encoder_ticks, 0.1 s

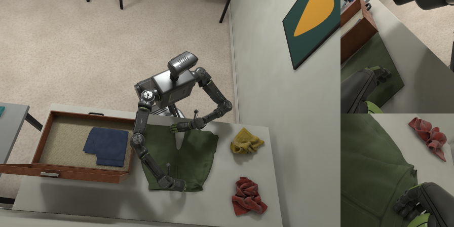R joints 88 44 -92 54 119 -61 -53, 622 -307 20, 0 -1 -100, 58 81 -1, 47, tips 15 16 125, 21 78 125, 4 78 125, -13 78 122, -27 80 109. L joints 70 17 -75 110 97 -74 -38, 287 -67 15, -1 0 -100, 59 81 -1, 96, tips 15 29 113, 21 -122 113, 4 -123 115, -13 -124 111, -29 -119 90. Torso joints 289. Base. Camera 678 -575 1516, -33 30 -90, 52 85 10
3050,2553,997,2666,3401,1350,1449,47,15,16,125,21,78,125,4,78,125,-13,78,122,-27,80,109,2840,2245,1191,3298,3151,1203,1612,96,15,29,113,21,-122,113,4,-123,115,-13,-124,111,-29,-119,90,289,0,0,2048

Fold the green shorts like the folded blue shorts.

3046,2552,998,2663,3401,1352,1447,47,15,16,124,21,78,125,4,77,125,-13,79,122,-27,81,109,2836,2245,1188,3297,3148,1205,1609,96,15,29,113,21,-122,114,4,-122,115,-13,-124,111,-29,-119,90,289,0,0,2048
